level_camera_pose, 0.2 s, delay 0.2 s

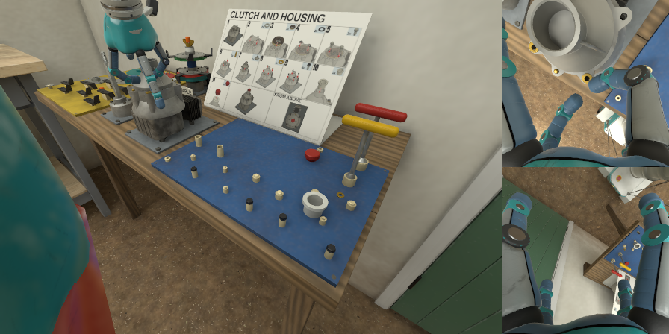R 394 -212 -61, 0 100 0, -68 0 73, 126, tips 0 -73 123, 72 0 123, 0 72 123, -72 0 123. L -221 136 473, -13 94 30, 83 -7 56, 14, tips 0 14 111, 90 0 114, 0 -14 111, -91 0 113. Base. Head 47 37. Camera 1089, 0 61 79, 100 0 0
R598447235500600500432500573126t500500500i500500500m500500500r500500500 L445534368487594530583493556014t500500500i500500500m500500500r500500500 B500500500 E500500

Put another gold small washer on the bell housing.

L445533368487595530583494556015i507500494r496500497
